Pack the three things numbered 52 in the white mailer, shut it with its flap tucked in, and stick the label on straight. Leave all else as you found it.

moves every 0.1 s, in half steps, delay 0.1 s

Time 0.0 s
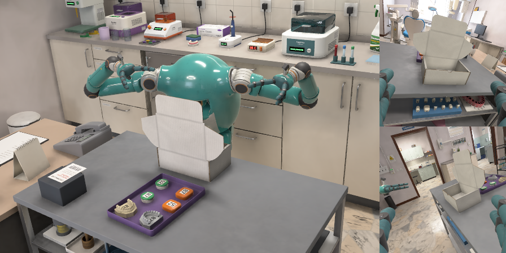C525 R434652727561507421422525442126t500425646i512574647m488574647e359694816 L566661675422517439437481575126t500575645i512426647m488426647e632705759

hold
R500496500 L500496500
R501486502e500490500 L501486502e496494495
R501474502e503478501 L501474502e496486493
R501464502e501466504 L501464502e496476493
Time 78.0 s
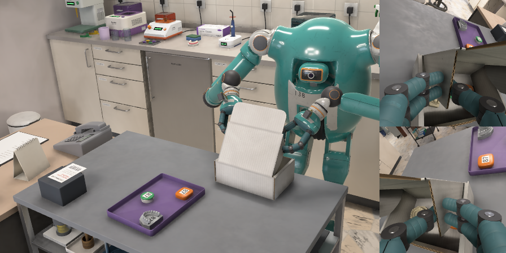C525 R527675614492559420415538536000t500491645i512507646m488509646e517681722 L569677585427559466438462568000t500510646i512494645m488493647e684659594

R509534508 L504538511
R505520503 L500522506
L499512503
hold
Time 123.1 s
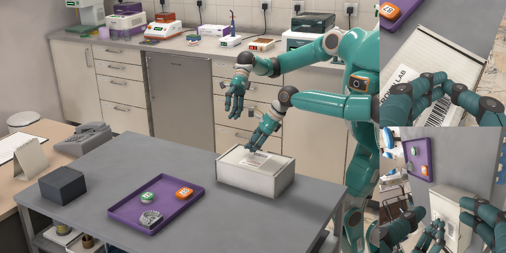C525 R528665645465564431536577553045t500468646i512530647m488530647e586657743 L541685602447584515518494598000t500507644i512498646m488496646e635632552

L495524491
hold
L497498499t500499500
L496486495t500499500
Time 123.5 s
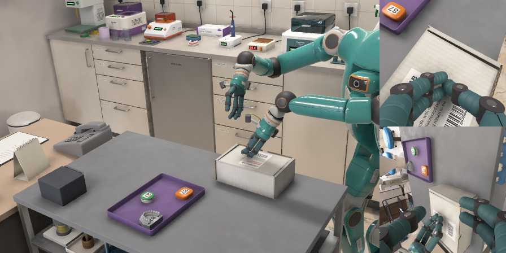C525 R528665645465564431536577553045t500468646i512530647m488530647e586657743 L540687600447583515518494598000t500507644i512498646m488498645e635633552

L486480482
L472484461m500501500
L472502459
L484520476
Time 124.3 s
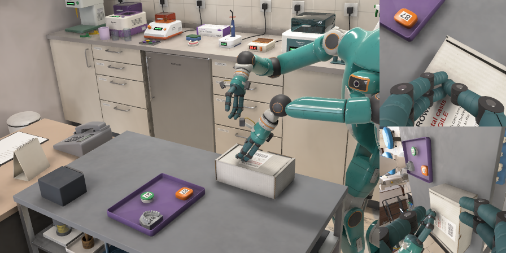C525 R529664645465564431536577553045t500468646i512530647m488530647e586657743 L534687592447583515518494598000t500507644i512498646m488499645e634633554

L523480482
L550486465t500498500
L555506461
L534520476
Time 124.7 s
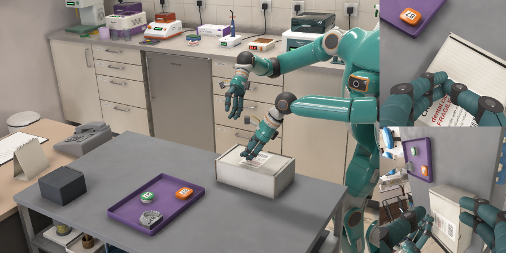C525 R528665645466564431536577553045t500468646i512530647m488530647e586657743 L540684588447584515518494598000t500507645i512498646m488497646e638632547

L513522494
L502512499
hold
hold
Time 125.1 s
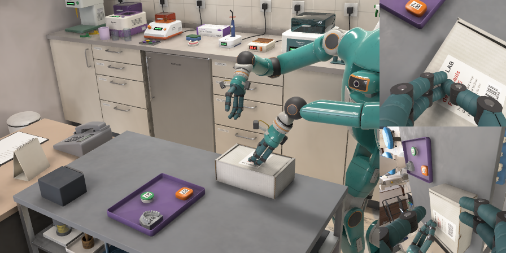C525 R528665645466564431536577553045t500468646i512530647m488530647e586657743 L545687585447583515518494598000t500506645i512498646m488498646e643633542

L504494505m500501500
L508482512
L518482530
L529494543
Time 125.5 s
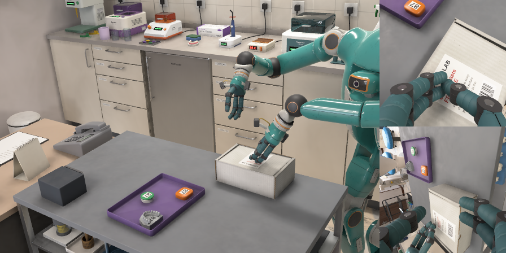C525 R528665645466564431536577553045t500468646i512530647m488530647e586657743 L546685587447584515518494598000t500506645i512498646m488497646e643632542

L524514534
L511524515
L504520505
L501506502
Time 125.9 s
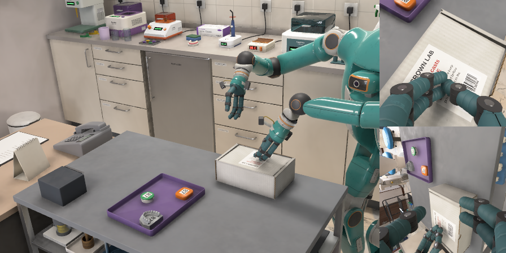C525 R528665645466564431536577553045t500468646i512530647m488530647e586657743 L550687592447583515518494598000t500506645i512498646m488498646e643633542

L504494505
L508482512
L519482527
L529496543
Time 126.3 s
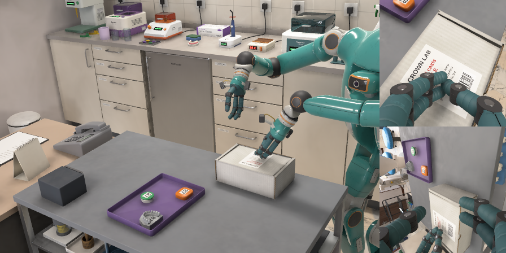C525 R528665645466564431536577553045t500468646i512530647m488530647e586657743 L552685594447584515518494598000t500506645i512498646m488497646e643633542

L524514534
L511524515
L504520505
L501504502
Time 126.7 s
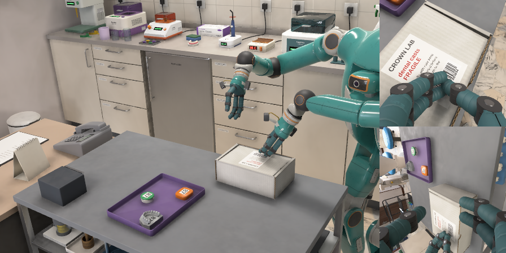C525 R528665645465564431536577553045t500468646i512530647m488530647e586657743 L556687600447583515518494598000t500506645i512498646m488498646e643634542

L501488502
L501470502
L502448499
L511442494i500500499m500501499
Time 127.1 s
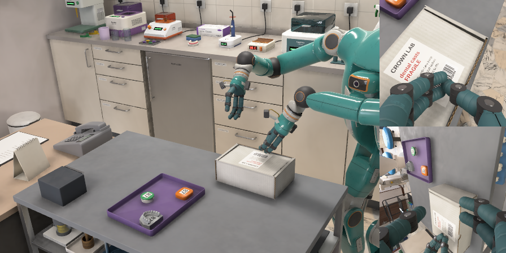C525 R528665645466564431536577553045t500468646i512530647m488530647e586657743 L556683601447584515518494598000t500506645i512498646m488497646e643633542

L537450484t500505500i500493500m500494500
L564464471t500517501i500484501m500484501
L582474462t500523501i500480501m500480501
L590476460t500520500i500477500m500478500
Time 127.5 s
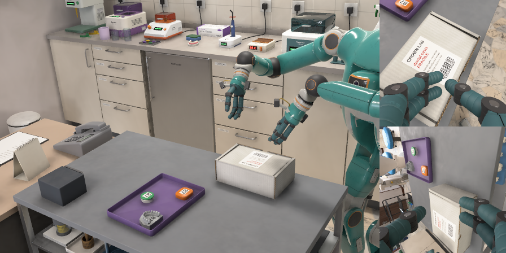C525 R528665645466564431536577553045t500468646i512530647m488530647e586657743 L566673596447583515518494598010t500516646i512489647m488488647e648627535

L592478459500502500500i500484500
L588478461m500491500
L577484466t500502500
L559486474m500498500
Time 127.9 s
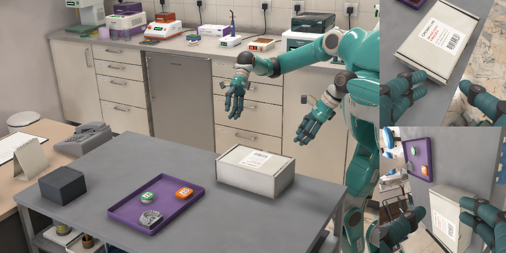C525 R528665645466564431536577553045t500468646i512530647m488530647e586657743 L585668587447583515518494598044t500531645i512470647m488471647e664623523

L531492486
L509498495
L500502500
hold
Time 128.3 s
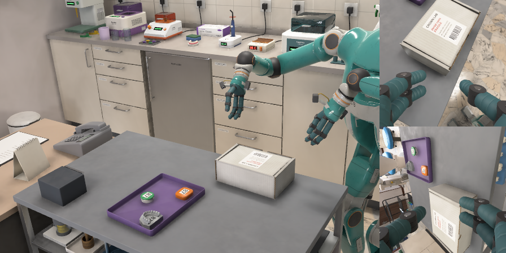C525 R528665645466564431536577553045t500468646i512530647m488530647e586657743 L591667585447583515518494598045t500532645i512470647m488470647e672621520

L500500500
hold
hold
hold
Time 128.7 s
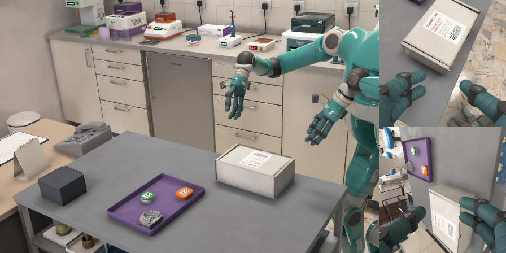C525 R528665645466564431536577553045t500468646i512530647m488530647e586657743 L591667585447583515518494598045t500532645i512470647m488469647e672621520

hold
hold
hold
hold
